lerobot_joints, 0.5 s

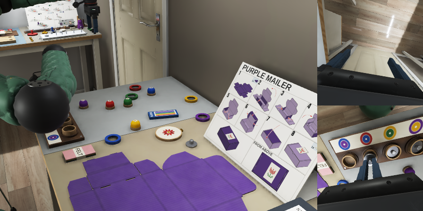R joints 93 60 -97 141 -93 86 -99, 499 -203 79, 0 0 -100, 0 100 0, 13. L joints 100 58 -89 94 96 -98 37, 810 416 232, 0 0 -100, 0 100 0, 110. Torso joints 547. Base. Camera 321 -1417 647, 39 81 -43, 90 -44 -1
{"right_j1.pos": 92.6, "right_j2.pos": 59.5, "right_j3.pos": -96.7, "right_j4.pos": 140.5, "right_j5.pos": -92.9, "right_j6.pos": 86.1, "right_j7.pos": -99.2, "right_grip.pos": 12, "left_j1.pos": 99.5, "left_j2.pos": 58.0, "left_j3.pos": -89.1, "left_j4.pos": 94.4, "left_j5.pos": 95.5, "left_j6.pos": -98.2, "left_j7.pos": 36.9, "left_grip.pos": 100, "t1.pos": 547.3, "forward.pos": 0.0, "left.pos": 0.0, "turn_left.pos": 0.0}

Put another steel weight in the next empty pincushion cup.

{"right_j1.pos": 91.2, "right_j2.pos": 59.3, "right_j3.pos": -98.8, "right_j4.pos": 140.2, "right_j5.pos": -95.9, "right_j6.pos": 84.5, "right_j7.pos": -99.1, "right_grip.pos": 0, "left_j1.pos": 99.4, "left_j2.pos": 58.0, "left_j3.pos": -89.2, "left_j4.pos": 94.5, "left_j5.pos": 95.5, "left_j6.pos": -98.1, "left_j7.pos": 36.9, "left_grip.pos": 100, "t1.pos": 549.0, "forward.pos": 0.0, "left.pos": 0.0, "turn_left.pos": 0.0}
